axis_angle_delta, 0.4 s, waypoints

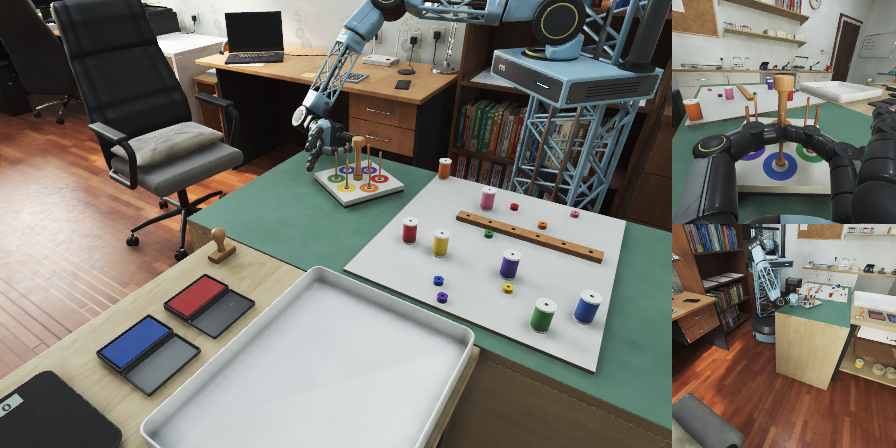R 712 59 867, -22 97 0, 97 22 0, 0, tips 0 -12 158, 30 116 164, 0 6 161, -30 116 163. Base. Camera 1014 1182 1390, -19 -81 -56, -97 24 -2

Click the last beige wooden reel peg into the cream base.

position: 0.0 0.0 -0.9; thumb: 0.0 0.4 -0.2; index: 0.0 -0.1 0.0; middle: 0.0 -0.6 -0.4; ring: 0.0 0.0 0.0
base: 0.0 0.0 0.0
